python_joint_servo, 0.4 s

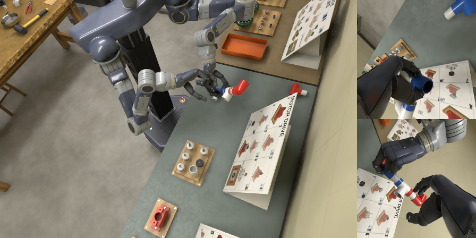R joints 20 51 -27 117 57 -81 -67, 503 -37 336, 86 22 -47, -17 97 15, 52, tips 15 13 125, 24 80 125, 6 81 126, -10 40 66, -22 39 60. L joints 37 88 -79 117 63 -72 -68, 492 61 222, 91 6 -42, 28 67 69, 26, tips 14 -24 124, 25 -64 126, 7 -65 126, -10 -43 56, -22 -42 51. Torso joints 558. Base. Camera 886 -389 1072, -45 22 -87, 68 72 -16
right.servo_j([0.349, 0.883, -0.465, 2.045, 1.003, -1.417, -1.165])
right.gripper.move(0.052)
right.move_thumb(0.015, 0.013, 0.125)
right.move_index(0.024, 0.080, 0.125)
right.move_middle(0.006, 0.081, 0.126)
right.move_ring(-0.010, 0.040, 0.066)
right.move_little(-0.022, 0.039, 0.060)
left.servo_j([0.651, 1.540, -1.386, 2.044, 1.091, -1.259, -1.181])
left.gripper.move(0.026)
left.move_thumb(0.014, -0.024, 0.124)
left.move_index(0.025, -0.064, 0.126)
left.move_middle(0.007, -0.065, 0.126)
left.move_ring(-0.010, -0.043, 0.056)
left.move_little(-0.022, -0.042, 0.051)
torso.move(0.558)
base.move(0.000, 0.000, 0.000)

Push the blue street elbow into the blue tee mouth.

right.servo_j([0.530, 0.860, -0.309, 2.014, 1.248, -1.549, -1.341])
right.move_little(-0.021, 0.039, 0.060)
left.servo_j([0.564, 1.618, -1.120, 1.772, 1.519, -1.372, -1.130])
left.gripper.move(0.011)
left.move_thumb(0.018, -0.051, 0.115)
left.move_index(0.021, -0.047, 0.119)
left.move_middle(0.005, -0.053, 0.120)
torso.move(0.557)
